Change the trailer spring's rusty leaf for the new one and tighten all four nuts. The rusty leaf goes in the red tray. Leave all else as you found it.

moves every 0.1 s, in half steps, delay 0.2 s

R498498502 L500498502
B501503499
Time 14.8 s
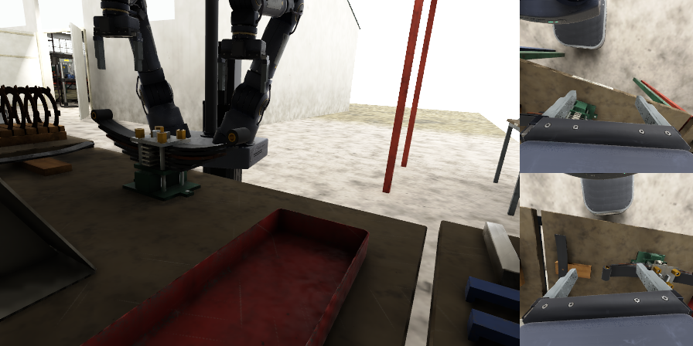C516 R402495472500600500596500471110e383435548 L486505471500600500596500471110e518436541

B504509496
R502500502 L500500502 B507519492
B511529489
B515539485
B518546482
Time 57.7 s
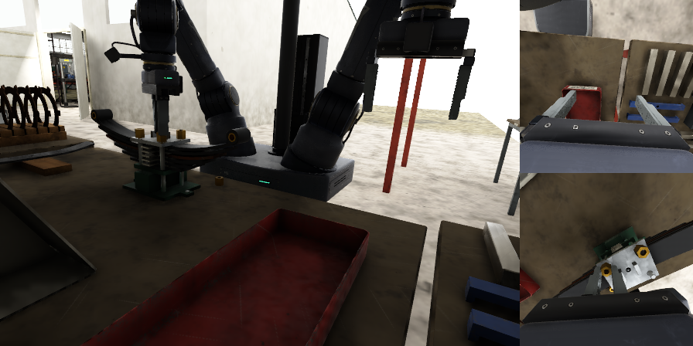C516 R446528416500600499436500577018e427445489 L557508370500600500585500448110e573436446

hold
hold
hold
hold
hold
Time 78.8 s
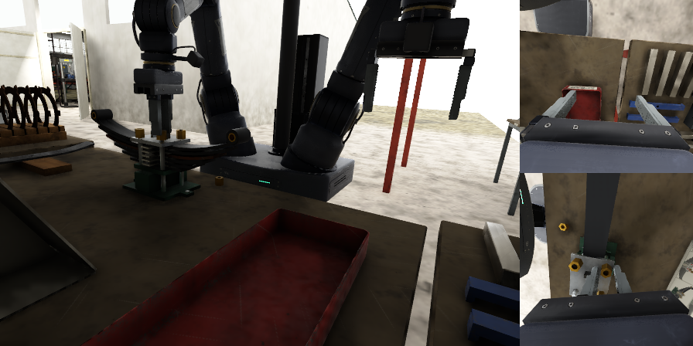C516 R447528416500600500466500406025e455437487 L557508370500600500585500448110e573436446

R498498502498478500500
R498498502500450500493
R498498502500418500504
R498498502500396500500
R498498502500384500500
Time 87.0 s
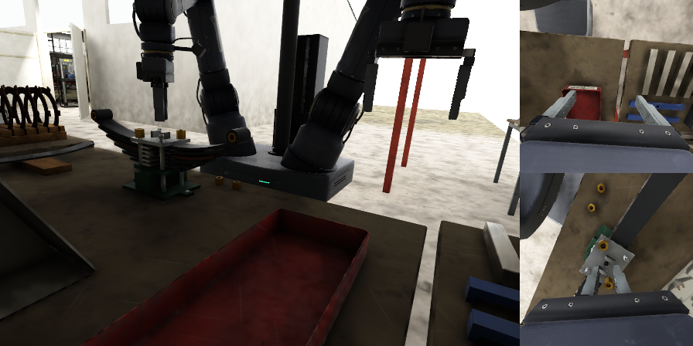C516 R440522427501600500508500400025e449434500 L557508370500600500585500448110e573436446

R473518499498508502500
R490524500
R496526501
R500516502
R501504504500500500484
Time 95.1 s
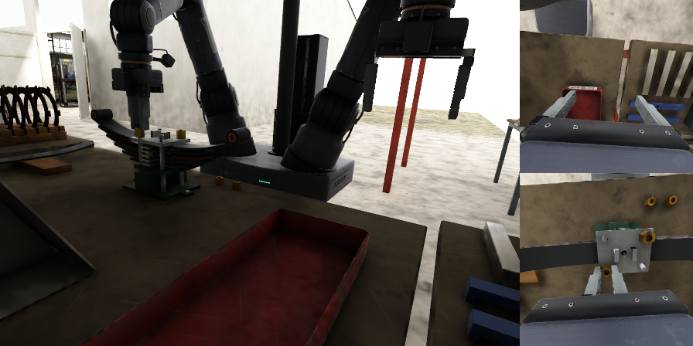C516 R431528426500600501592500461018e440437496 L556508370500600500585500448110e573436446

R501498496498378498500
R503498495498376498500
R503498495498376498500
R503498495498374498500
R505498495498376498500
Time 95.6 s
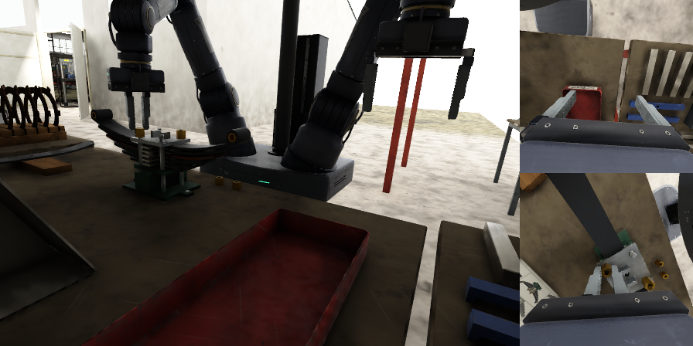C516 R430528426499600501577500564018e434439497 L556508370500600500585500448110e573436446

R506498497498376498500
R506498497497376496500
R506498499499376496500
R506498499500380498500
R506498499500398498500
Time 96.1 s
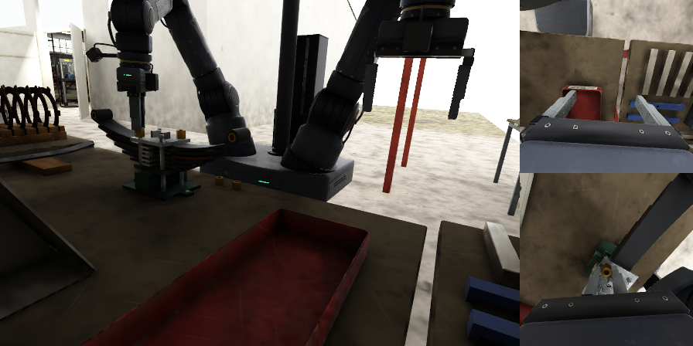C516 R430528425499600500480500598018e429441499 L556508370500600500585500448110e573436446

R506498501500424498510
R504498501500458498509
hold
hold
hold
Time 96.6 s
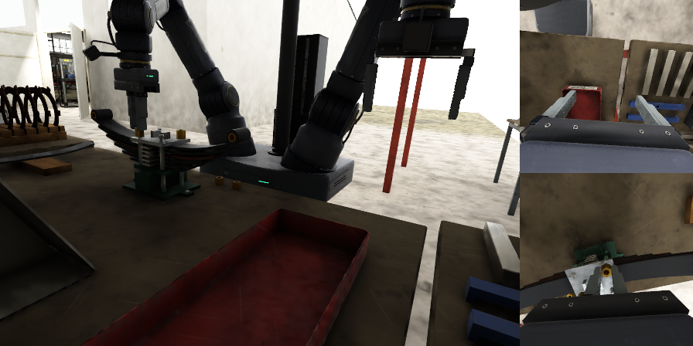C516 R430528425499600500423500563018e425443499 L556508370500600500585500448110e573436446

hold
hold
hold
R500500502500526500500
R501502504500554500500
R501500504500586500500
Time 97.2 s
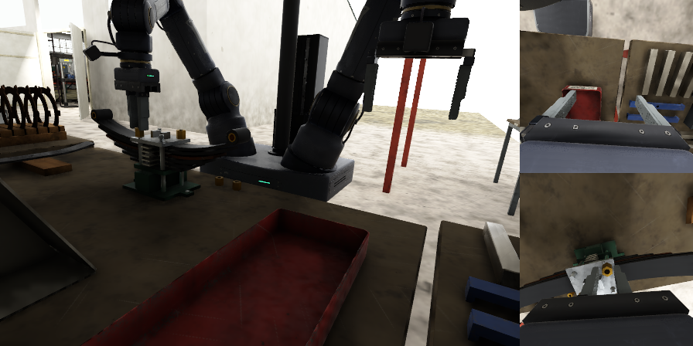C516 R431528425500600500423500564027e425443499 L557508370500600500585500448110e573436446

R501500504500608500500
R500498502500622500500
R500500502500622500500
R500498502500624502500
R500498502500622502500e528490495
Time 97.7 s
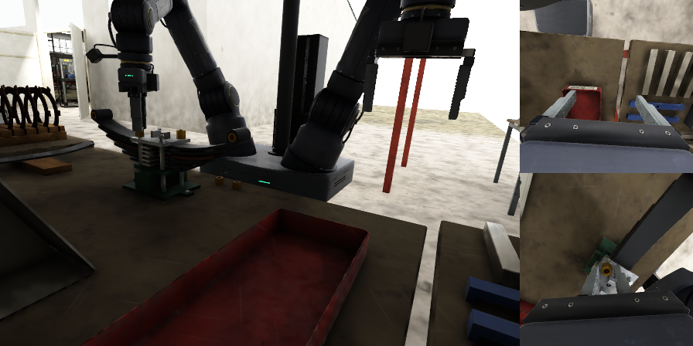C516 R431528425500600500499500600027e429441499 L557508370500600500585500448110e573436446

R500498502500624500500
R500498502500622500500
R500500502500626500500
R500500502500624500500
R500500502500622500500
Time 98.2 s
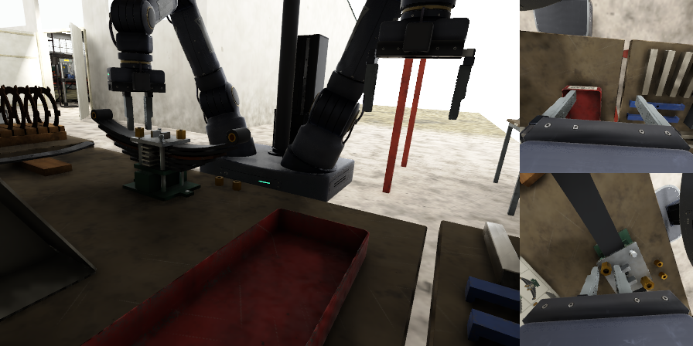C516 R431528425500600500588500547027e435439498 L557508370500600500585500448110e573436446

R500498502500622500500
R500498502500624500500
R500498502500624500500
R500500502500620500500
R500500502500622500500
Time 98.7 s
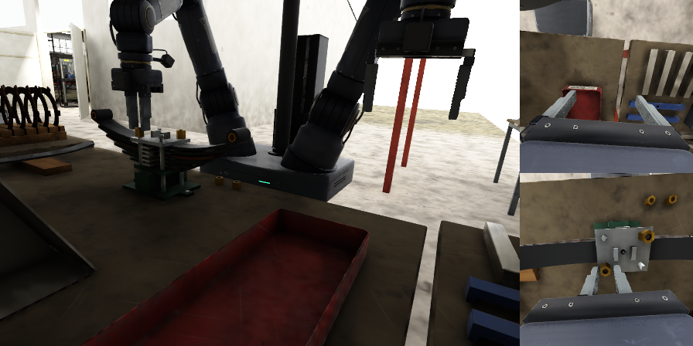C516 R431528425500600500583500444027e440437496 L557508370500600500585500448110e573436446

R499498504500622500500
R498498502500624500500
R500498502498624500500
R500500502498624502500
R501500504500622500500e536496487
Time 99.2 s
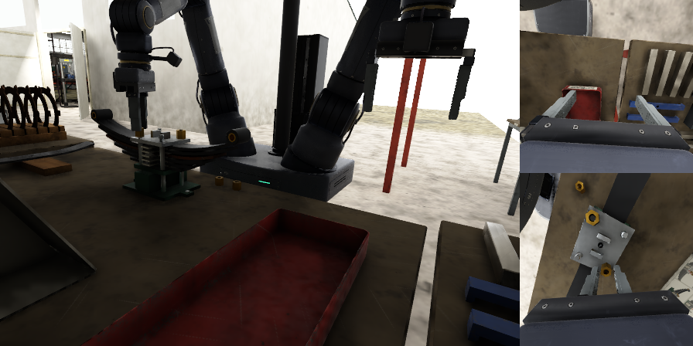C516 R431528425501600500489500401027e446436495 L557508370500600500585500448110e573436446

R500500502500620500485
R500498502500600500500
R500498502500576500500
R498498502500540500500
R501498504500510500500
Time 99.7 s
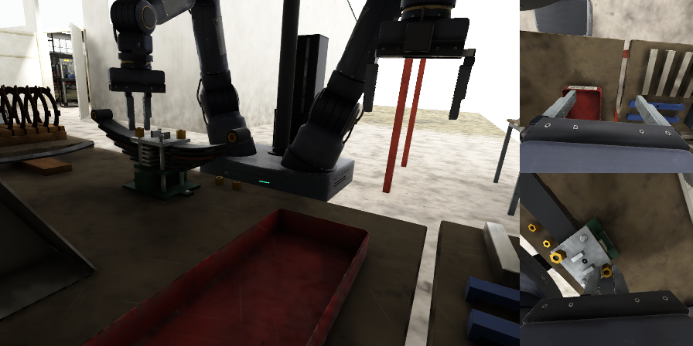C516 R431528425500600500411500454019e454435492 L557508370500600500585500448110e573436446

R501498504500476500500
R501498504500448500493
R501498504500414500504
R501498504500392500500
R499498504500378500500
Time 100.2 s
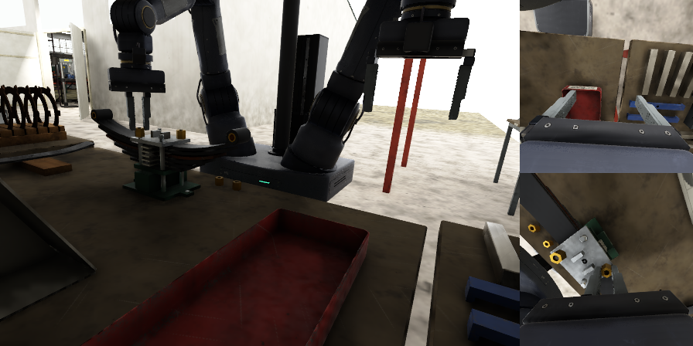C516 R431528425500600500417500444018e454435492 L557508370500600500585500448110e573436446

R498498502500376500500
R498498502500376500500
R498498500500378500500
R498498500500378500500
R498498500500376500500
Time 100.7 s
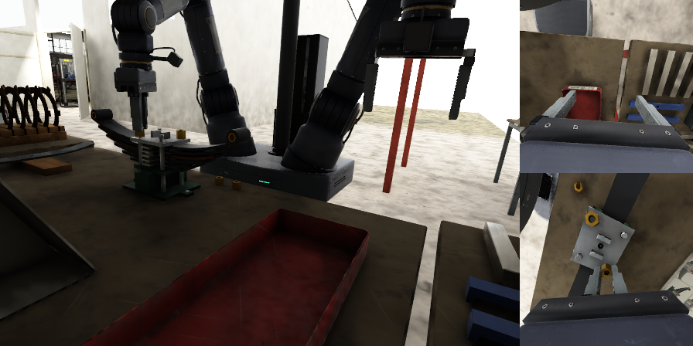C516 R431528426500600500510500400018e446436495 L557508370500600500585500448110e573436446

R498498498500378500500
R500498498498378500500
R500498498498378500500
R500498498498378500500
R502498498498376498500
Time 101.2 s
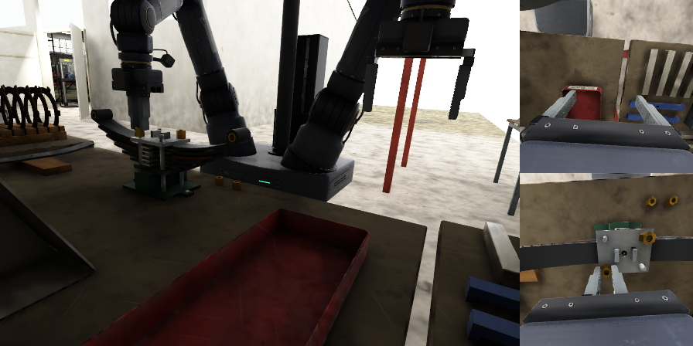C516 R431528426500600501592500461018e440437497 L556508370500600500585500448110e573436446

R502498498498376498500
R502498498498376498500
R504498497498376500500
R504498497498378500500
R504498497500376498500
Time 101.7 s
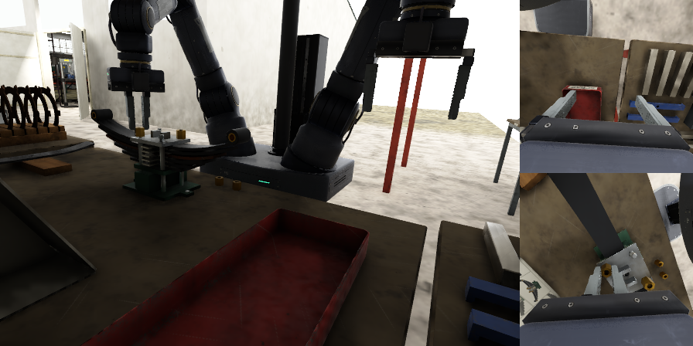C516 R430528426500600500577500564018e434439498 L556508370500600500585500448110e573436446

R506498499500378498500
R506498499500378498500
R506498499500374498500
R506498501500380498500
R506498501500400498500
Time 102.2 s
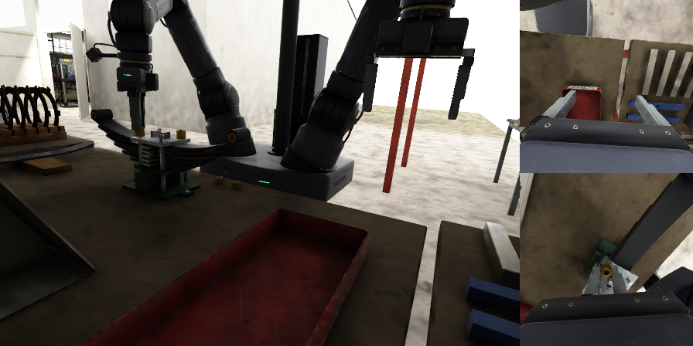C516 R430528425499600500479499598018e429441499 L556508370500600500585500448110e573436446

R504498501500426498510
R505498503500458498509
hold
hold
hold
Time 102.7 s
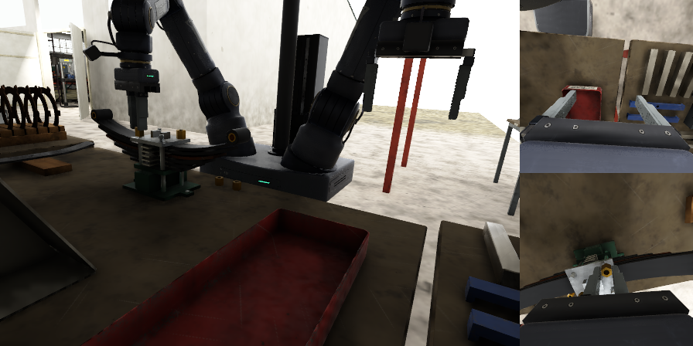C516 R431528425500600500423500563027e425443499 L557508370500600500585500448110e573436446

hold
R500500502500526500500
R500502502500554500500
R500502502500588500500
R500500502500608500500
R500498502500618500500
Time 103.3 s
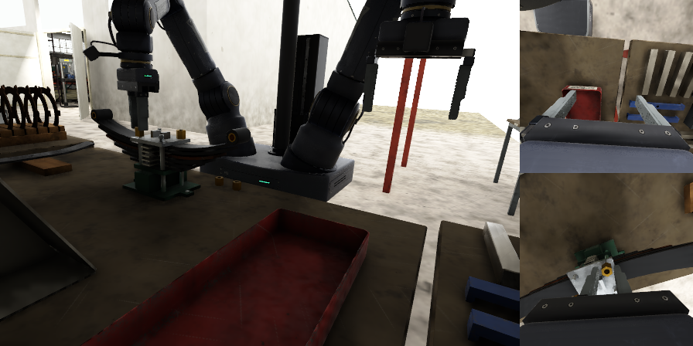C516 R431528425500600500435500576027e426442499 L557508370500600500585500448110e573436446

R500498502500624500500
R500498502500626500500
R500498502500624500500e528490495
R500500502500622500500
R500498502500624502500
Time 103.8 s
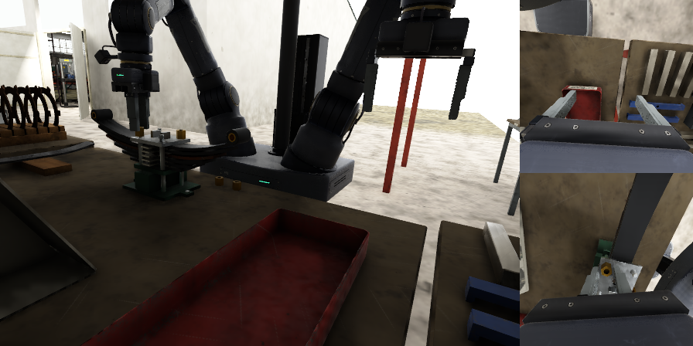C516 R431528425500600500531500595027e431440498 L557508370500600500585500448110e573436446

R498498502500624500500
R500498502500622500500
R500500502500622500500
R500500502500624500500
R498500502500622500500
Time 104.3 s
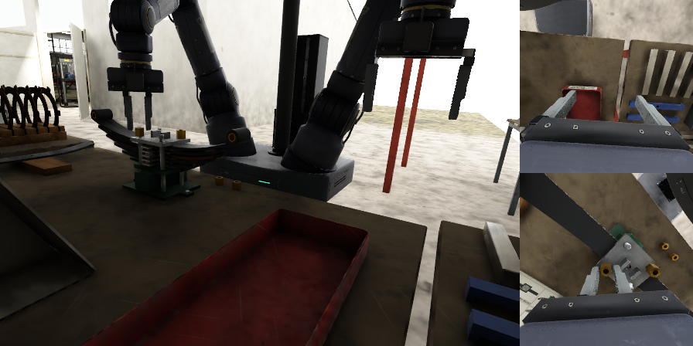C516 R431528425500600500599500517027e437438497 L557508370500600500585500448110e573436446

R501498504500622500500
R500498502500624500500
R500500502500622500500
R500500502500624500500
R500498502500624500500
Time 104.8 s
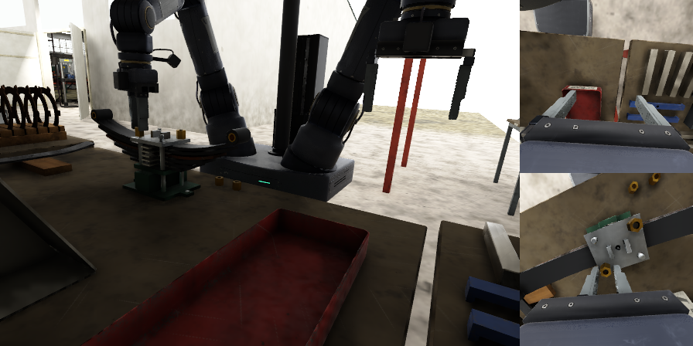C516 R431528425500600500561500421027e442437496 L557508370500600500585500448110e573436446

R500498502498622500500
R500498502498624500500
R500500502500624500500
R500500502500618500485
R500498502500602500500
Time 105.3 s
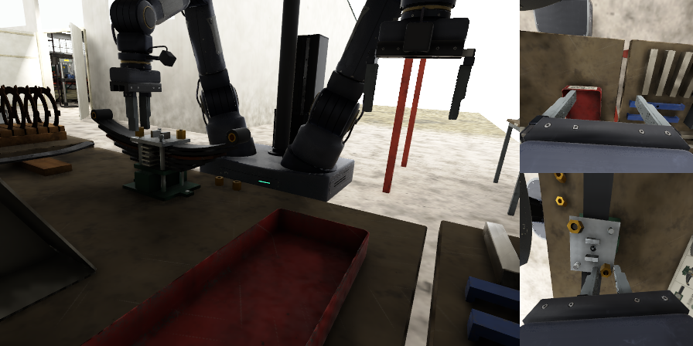C516 R431528425500600499458500409027e449436494 L557508370500600500585500448110e573436446

R501498504500574500500
R498498502500540500500
R501500504500512500500
R501500504500476500500
R501500504500446500493
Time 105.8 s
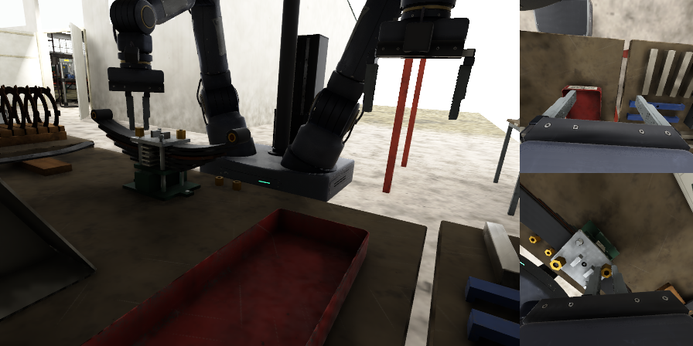C516 R431528425500600500407500464018e454435492 L557508370500600500585500448110e573436446

R501500504500414500504
R501500504500392500500
R499500504500380500500
R498500502500378500500
R498500502500378500500
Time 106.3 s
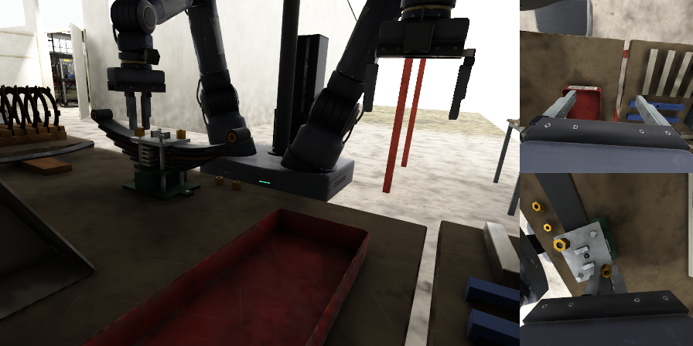C516 R431528425500600499438500421018e450436494 L557508370500600500585500448110e573436446

R498500502500376500500
R498500500500378500500
R498500500500376500500
R498500498500378500500
R500500498498378500500
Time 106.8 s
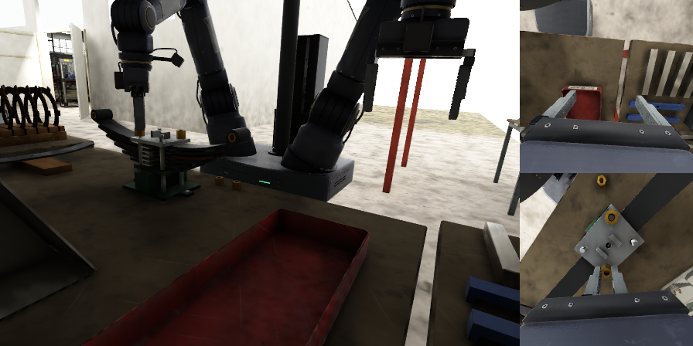C516 R431528426500600500541500409018e443437496 L557508370500600500585500448110e573436446

R500500498498376500500
R500500498498376500500
R502500498498376500500
R502500498498374500500
R504500497498376498500e486504500
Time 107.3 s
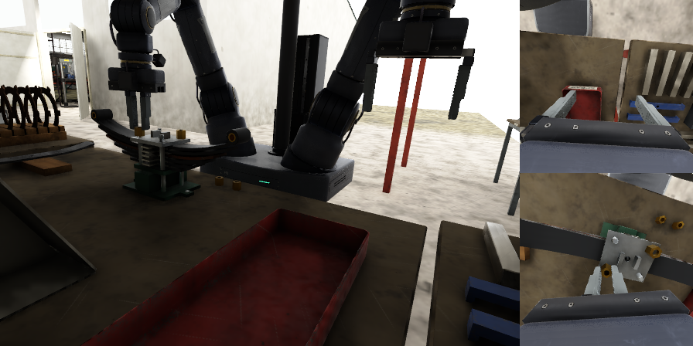C516 R431528426500600501600500492018e437438497 L556508370500600500585500448110e573436446

R504500497500376498500
R504500497500376498500
R504500497500376498500
R506500499498376498500
R506500499498374498500
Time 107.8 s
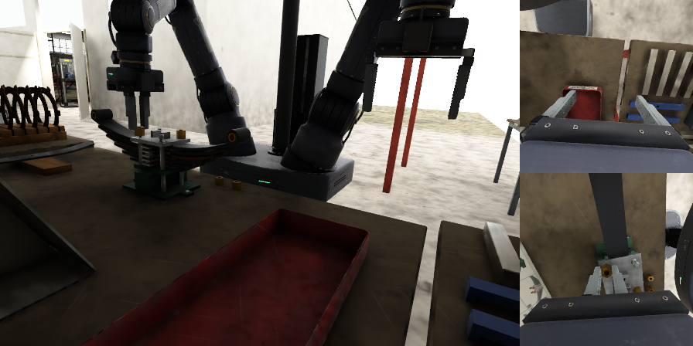C516 R430528426499600501552500585018e432439498 L556508370500600500585500448110e573436446

R506500499500378498500
R506500501500380498500
R506500501500398498500
R506500501500422498510
R505498503500458498509
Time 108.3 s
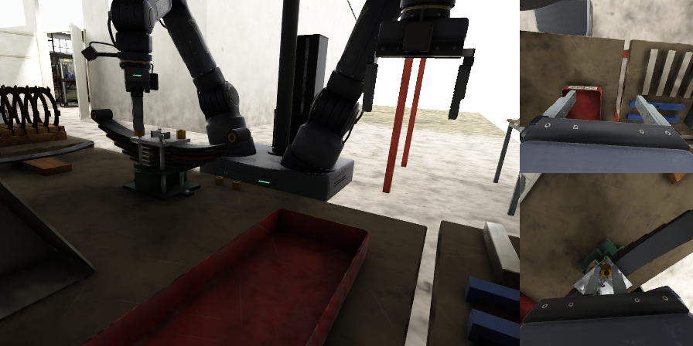C516 R430528425499600500451500587018e427442499 L556508370500600500585500448110e573436446

R505498503500484498500
hold
hold
hold
R500500502500500500500
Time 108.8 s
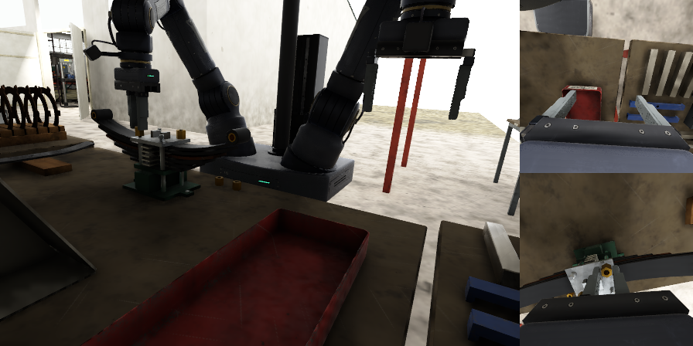C516 R431528425500600500423500563028e426442499 L557508370500600500585500448110e573436446

hold
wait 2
R500500502500526500500
R500502502500554500500
R500500502500586500500
R498500502500608500500
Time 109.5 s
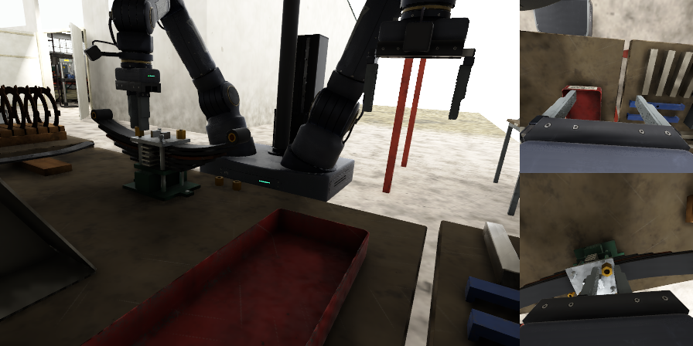C516 R431528426500600500427500568027e426442499 L557508370500600500585500448110e573436446

R500498500500622500500
R500498502500624500500
R500498502500624500500
R500500502498622500500
R500500502500622500500
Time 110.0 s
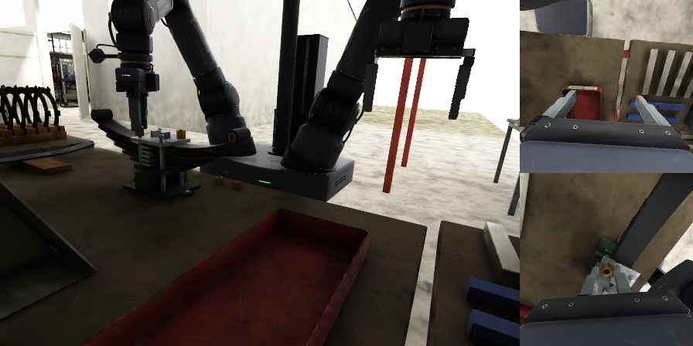C516 R431528425500600500510500599027e430440498 L557508370500600500585500448110e573436446

R500498502500624500500
R500498502500624500500
R500498502500624500500
R500500502500622500500
R498500502500624500500
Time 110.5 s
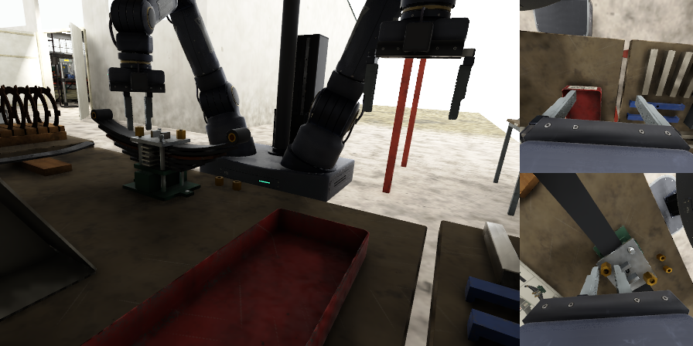C516 R431528425500600500593500537027e435439497 L557508370500600500585500448110e573436446

R499498504500624500500
R501498504500624500500
R500498502500624500500
R500500502500622500500e531494490
R500500502500622500500
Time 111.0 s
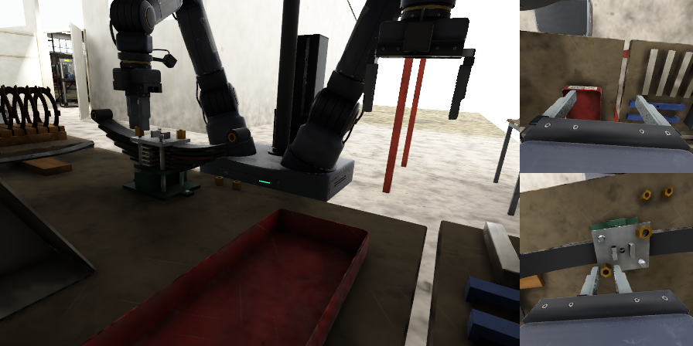C516 R431528425500600500576500435027e440437496 L557508370500600500585500448110e573436446

R500500502500622500500
R498498502500622500500
R498498502498624500500
R500498502498622500500
R500500502500618500485
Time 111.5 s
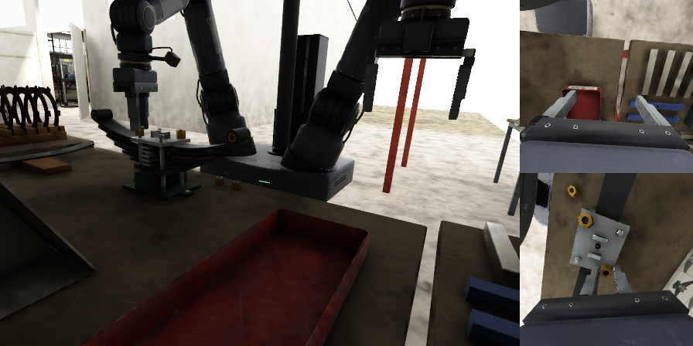C516 R431528425500600500478500402027e448436494 L557508370500600500585500448110e573436446

R500500502500602500500
R500498502500574500500
R500498502500542500500
R498498502500512500500
R501500504500476500500
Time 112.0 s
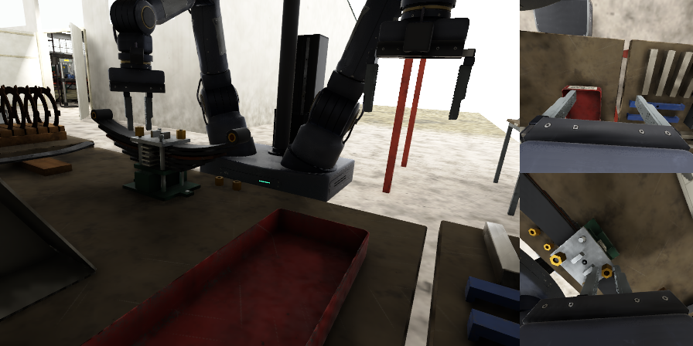C516 R431528425500600500409500458025e454435492 L557508370500600500585500448110e573436446

R501500504500446500500
R501500504500414500493
R501500504500392500504
R500500502500378500500
R498500502500376500500
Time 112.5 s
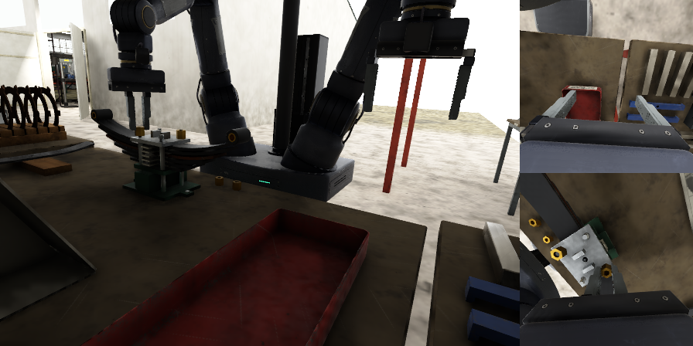C516 R431528425500600500423500436018e452435493 L557508370500600500585500448110e573436446

R498500502500376500500
R498500500500378500500
R498500500500378500500
R498500500500378500500
R500500500500378500500
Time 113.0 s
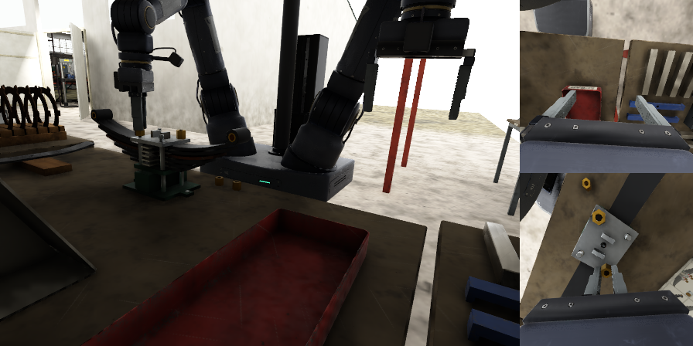C516 R431528426500600500521500402018e444436495 L557508370500600500585500448110e573436446

R500500498500374500500
R500500498498378500500
R500500498498374500500
R502500498498376498500
R502500498500376498500
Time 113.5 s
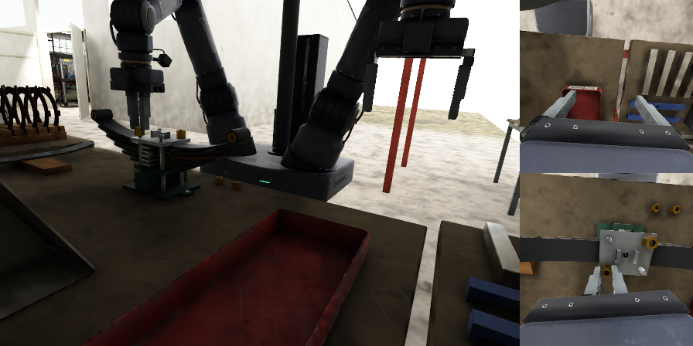C516 R431528426500600501596500473018e438438497 L556508370500600500585500448110e573436446

R502498498500374500500
R504498497498378498500
R504498497498376498500
R504498499498374498500
R504498499500374498500
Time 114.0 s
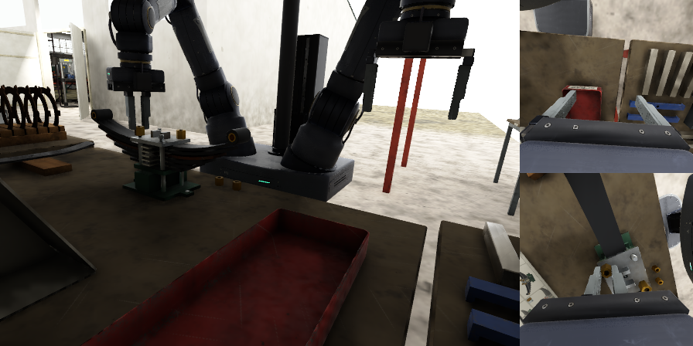C516 R430528426499600501569500573018e433439498 L556508370500600500585500448110e573436446

R504498499500376498500
R504496499500374498500
R504496501500376498500
R504496501500376498500e486506502
R504496501500378498500
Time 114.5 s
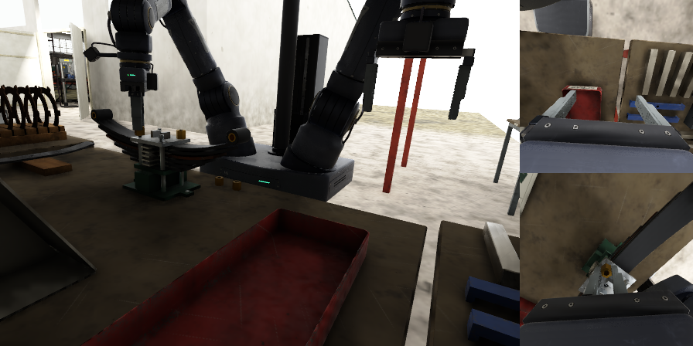C516 R430528425499600500467499594018e427442499 L556508370500600500585500448110e573436446

R504496501500400498500
R505496503500422498500
R503496504500458500500
R503498504500484500500
hold
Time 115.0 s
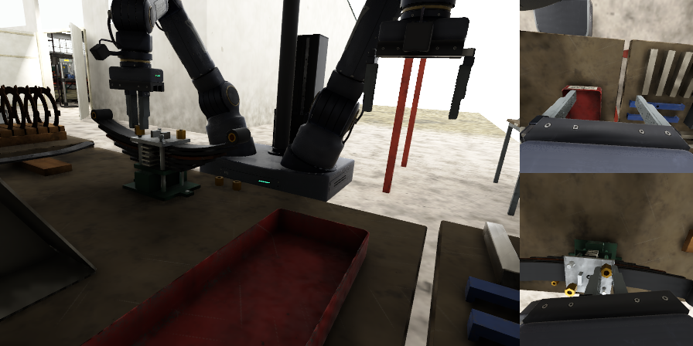C516 R431527425500600500404500529018e424443499 L556508370500600500585500448110e573436446

hold
R502484502500510498500
R505470503500522498500
R515464503500538500500
R531470501500552500500
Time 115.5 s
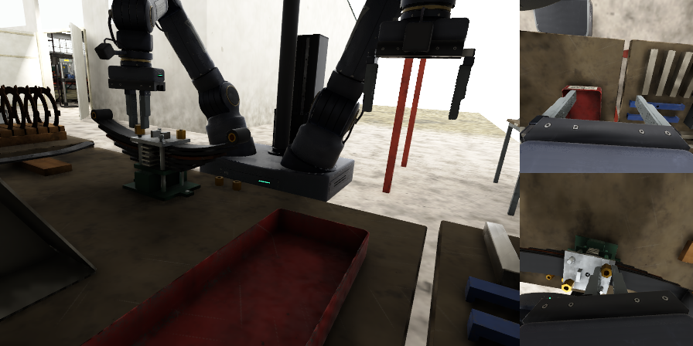C516 R431526425500600499403500524018e424443500 L556508370500600500585500448110e573436446

R557482500500572500500
R580490502500590500500
R598494503500604500500
R604494502500612500500
R608496501500618500500
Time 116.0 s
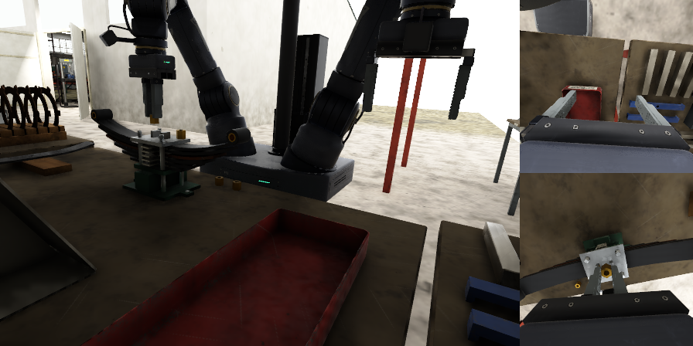C516 R442520425500600500428500570018e429440500 L556508370500600500585500448110e573436446

R608494501500620498500
R606494503500620498500
R606496503500620500500
R602502502500618500500
R598512501500620500500
